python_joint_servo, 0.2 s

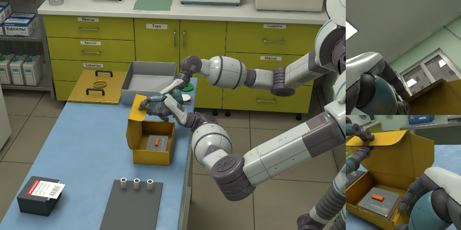R joints 35 39 -11 95 76 -70 16, 690 -255 83, -19 64 -75, 98 20 -7, 26, tips 21 35 153, 30 81 155, 6 81 155. L joints 75 16 -95 92 -54 -86 104, 783 -127 198, 97 0 -24, -24 0 -97, 2, tips 22 -50 152, 30 -71 155, 5 -73 156. Torso joints 534. Base. Camera 511 1496 1247, 8 -83 -55, -100 -10 0
right.servo_j([0.614, 0.678, -0.197, 1.665, 1.329, -1.214, 0.281])
right.gripper.move(0.026)
right.move_thumb(0.021, 0.035, 0.153)
right.move_index(0.030, 0.081, 0.155)
right.move_middle(0.006, 0.081, 0.155)
left.servo_j([1.310, 0.286, -1.658, 1.614, -0.936, -1.495, 1.815])
left.gripper.move(0.002)
left.move_thumb(0.022, -0.050, 0.152)
left.move_index(0.030, -0.071, 0.155)
left.move_middle(0.005, -0.073, 0.156)
torso.move(0.534)
base.move(0.000, 0.000, 0.000)

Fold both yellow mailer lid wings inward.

right.servo_j([0.621, 0.677, -0.203, 1.661, 1.326, -1.219, 0.283])
right.gripper.move(0.028)
right.move_thumb(0.021, 0.034, 0.153)
right.move_index(0.030, 0.086, 0.155)
right.move_middle(0.005, 0.081, 0.155)
left.servo_j([1.313, 0.294, -1.639, 1.646, -0.883, -1.485, 1.785])
left.gripper.move(0.000)
left.move_thumb(0.022, -0.053, 0.151)
left.move_index(0.030, -0.069, 0.154)
left.move_middle(0.005, -0.069, 0.155)
torso.move(0.533)
